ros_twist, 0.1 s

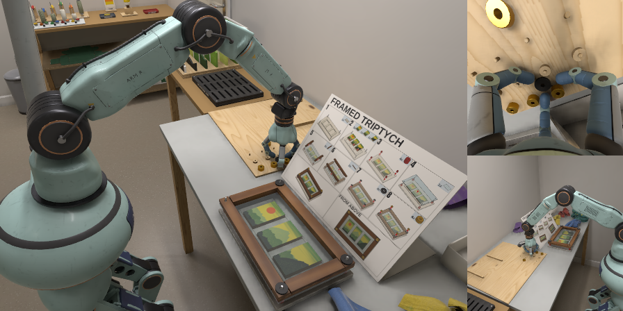R 579 29 807, 0 0 -100, 49 -87 0, 38, tips 0 -27 132, 23 14 132, -23 13 132. Base. Camera 63 -712 1478, 34 73 -59, 91 -42 -1

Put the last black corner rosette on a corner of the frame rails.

twist: {linear: {x: 0.000, y: 0.000, z: 0.000}, angular: {x: 0.00, y: 0.00, z: 0.00}}
gripper: {position: 0.029}
thumb: {thumb_x: 0.000, thumb_y: 0.026, thumb_z: 0.005}
index: {index_x: -0.021, index_y: -0.011, index_z: 0.005}
middle: {middle_x: 0.020, middle_y: -0.015, middle_z: 0.000}
cmd_vel: {linear: {x: 0.000, y: 0.000}, angular: {z: 0.00}}
